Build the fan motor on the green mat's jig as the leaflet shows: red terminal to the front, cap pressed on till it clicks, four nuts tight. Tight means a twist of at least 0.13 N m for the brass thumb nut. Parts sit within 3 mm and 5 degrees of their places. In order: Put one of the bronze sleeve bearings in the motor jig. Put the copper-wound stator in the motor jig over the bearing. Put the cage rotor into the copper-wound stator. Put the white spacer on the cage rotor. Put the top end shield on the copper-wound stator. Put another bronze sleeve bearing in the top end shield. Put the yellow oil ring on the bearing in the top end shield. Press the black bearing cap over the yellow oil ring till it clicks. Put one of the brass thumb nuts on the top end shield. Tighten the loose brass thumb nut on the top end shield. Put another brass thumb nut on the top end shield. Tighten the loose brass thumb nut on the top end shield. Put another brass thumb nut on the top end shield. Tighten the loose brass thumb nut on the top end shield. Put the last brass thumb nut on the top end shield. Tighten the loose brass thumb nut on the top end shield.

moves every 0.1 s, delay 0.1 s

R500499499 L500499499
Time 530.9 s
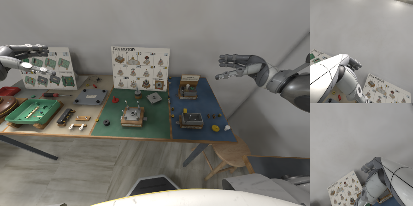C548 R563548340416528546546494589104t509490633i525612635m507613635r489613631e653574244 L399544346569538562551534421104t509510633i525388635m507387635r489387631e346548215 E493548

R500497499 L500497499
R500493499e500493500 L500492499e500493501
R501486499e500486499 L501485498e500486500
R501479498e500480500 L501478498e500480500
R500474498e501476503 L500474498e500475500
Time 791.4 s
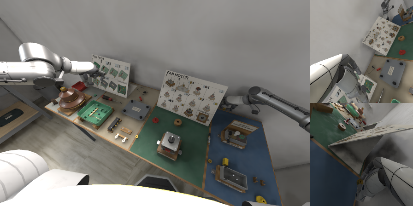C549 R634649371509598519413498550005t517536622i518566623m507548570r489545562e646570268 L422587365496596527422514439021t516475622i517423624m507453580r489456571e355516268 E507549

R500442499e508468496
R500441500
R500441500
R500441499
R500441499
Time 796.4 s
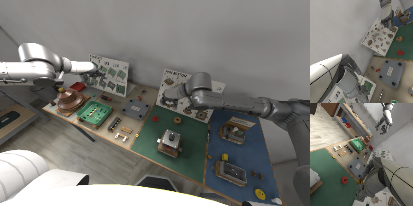C549 R521615346504598519405498531005t517536622i519566624m507548570r489545562e623573294 L422587364496596527422514439021t516475622i517423624m507453580r489456571e353516266 E507549

Rt499505499 B454542454
Rt499505499 B453544451
Rt499505499 B453543452
Rt499505498 B456540455
Rt499505498 B462534461
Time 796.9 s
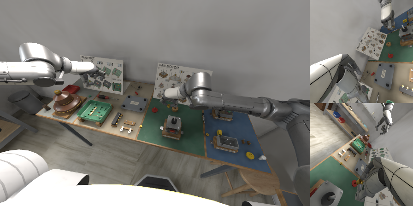C549 R521615347505598519405498531005t517536622i519566624m507548570r489545562e624574295 L422587366496596527422514439021t516475622i517423624m507453580r489456571e355516269 E507549

Rt499505498 B470527469
Rt499505499 B479518479
Rt499505499 B489509489
Rt499505499
Rt499505498
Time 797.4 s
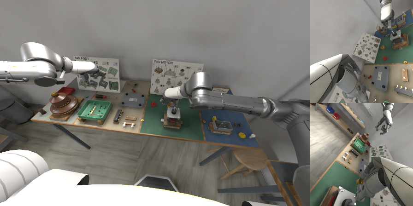C549 R522615347505598519405498531005t517536622i519566624m507548570r489545562e626574299 L423587366496596527422514439021t516475622i517423624m507453580r489456571e357516270 E507549

Rt499505498
Rt499505498
Rt499505498
Rt499505499
Rt499505499
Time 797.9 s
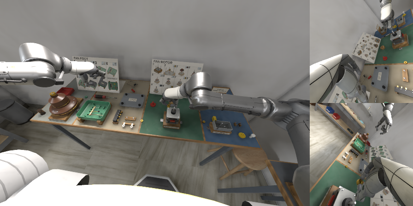C549 R521615347505598519405498531005t517536622i519566624m507548570r489545562e625574299 L422587365496596527422514439021t516475622i517423624m507453580r489456571e356516268 E507549

Rt499505499
Rt499505498
Rt499505498
R501502498t499505498
R501509498t499505499
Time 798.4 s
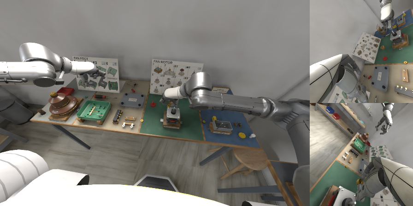C549 R521615347505598519405498531005t517536622i519566624m507548570r489545562e625574298 L422587365496596527422514439021t516475622i517423624m507453580r489456571e356516268 E507549

R502519498t499505499
R503528499t499505499
R504532498t499505498
R503530498t499505498
R502524498t499505498
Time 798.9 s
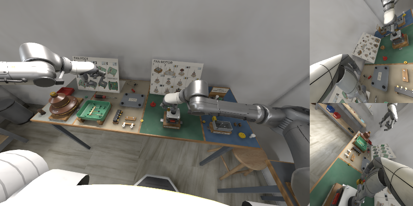C549 R522627346505598519405498531005t517536622i519566624m507548570r489545562e625583295 L422587365496596527422514439021t516475622i517423624m507453580r489456571e356516268 E507549

R501517498501501500500t499505499
R501509498t499505499
R501504499t499505499
R501500499t499505498
Rt499505498
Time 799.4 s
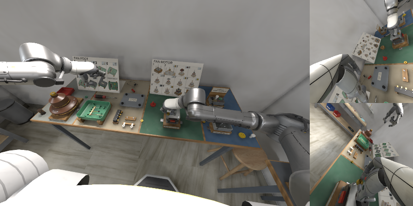C549 R522634346505598519405498532005t517536622i519566624m507548570r489545562e624587293 L422587365496596527422514439021t516475622i517423624m507453580r489456571e356516268 E507549

Rt499505498
Rt499505499
Rt499505499
Rt499505499
Rt499505498
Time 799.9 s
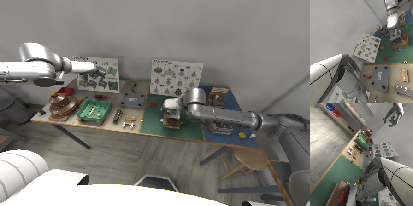C549 R523634346505598520405498532005t517536622i519566624m507548570r489545562e624587293 L422587365496596527422514439021t516475622i517423624m507453580r489456571e356516268 E507549

Rt499505498
Rt499505498
Rt499505499
R501501499t499505499
R502506500t499505499
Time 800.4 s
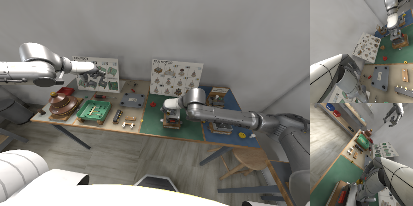C549 R523634346505598520405498532005t517536622i519566624m507548570r489545562e624587293 L422587365496596527422514439021t516475622i517423624m507453580r489456571e356516268 E507549

R503508500500499500500t499505498
R502506499t499505498
R501503498500500500500t499505498
R500502498t499505499
R500502499500501500500t499505499
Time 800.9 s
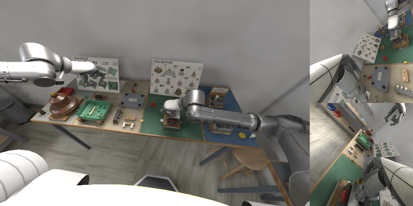C549 R523637346505598519405499531005t517536622i519566624m507548570r489545562e624588292 L422587365496596527422514439021t516475622i517423624m507453580r489456571e356516268 E507549

R501502499500504500500t499505499
R501502499500508500500t499505498
R501501499500512500500t499505498
R501501499501516500500t499505498
R501501498501519500500t499505498
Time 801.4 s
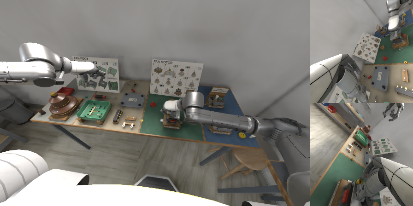C549 R523638346507598518410499544005t517536622i519566624m507548570r489545562e622594290 L422587365496596527422514439021t516475622i517423624m507453580r489456571e356516268 E507549

R501500498500519500500t499505499
R501499499500518500500t499504499
R501500499501515500500t499504499
R501500499501509500500t499504499
Rt499505499
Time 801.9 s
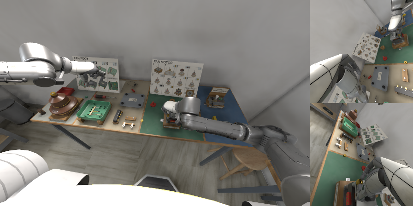C549 R523639346512598516427498569005t517536622i519566624m507548570r489545562e617603288 L422587365496596527422514439021t516475622i517423624m507453580r489456571e356516268 E507549

R501499499t499504499
Rt499504499
Rt499504498
Rt499505498
Rt499503499i500497499
Rt500501500i500499500
Rt500499500i500501500
Rt500499500
Rt500499500i500501499
Rt500499500i500501500
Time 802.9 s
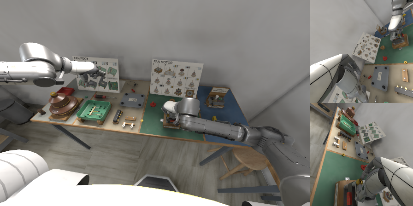C549 R523639346513598515428498570008t517534622i519569624m507548570r489545562e616603288 L422587365496596527422514439021t516475622i517423624m507453580r489456571e356516268 E507549

Rt500498500i500502500
hold
Rt500498500m500499503r500499503
Rm500499506r500499506
Rm500500507r500499506
Ri499499500m500500506r500499505
Rm500500504r500499504
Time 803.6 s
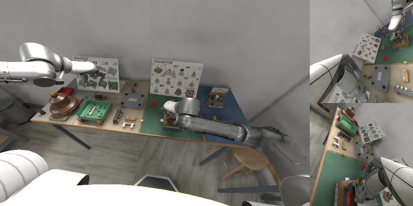C549 R523639346512598515428498570010t517532622i518570624m507547577r489544568e616603288 L422587365496596527422514439021t516475622i517423624m507453580r489456571e356516268 E507549

R499500497500500499500
R495500494501500497500
R494500490502500496500m500500501
R499500486
R509500490
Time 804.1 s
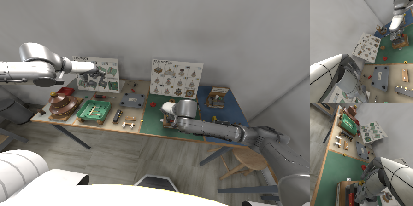C549 R522639343516597517428500570010t517532622i518569624m507547580r489543571e615605289 L422588365496596527422514439021t516475622i517423624m507453580r489456571e356516268 E507549

R518499505
R519499519i500498499
R505500525i500493498
R488500517i501493498
R477499497i500498499e481505513
